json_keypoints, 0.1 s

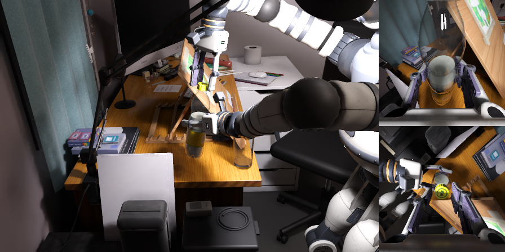R 465 -81 287, 17 5 -98, 74 -66 9, 43. L 495 -84 159, 58 -75 -32, -81 -56 -16, 54. Camera 465 815 608, 5 -89 -46, -100 -3 -5
{"right": {"points": [445.1, -86.5, 404.7, 441.9, -59.6, 283.6, 488.8, -101.6, 289.5]}, "left": {"points": [425.6, 6.5, 197.4, 464.9, -104.3, 153.4, 525.1, -63.0, 165.5]}}

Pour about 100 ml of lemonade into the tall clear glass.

{"right": {"points": [445.2, -86.5, 404.6, 449.9, -66.7, 284.4, 481.3, -94.7, 288.5]}, "left": {"points": [425.3, 6.7, 198.4, 467.0, -102.6, 154.8, 522.6, -64.4, 166.0]}}
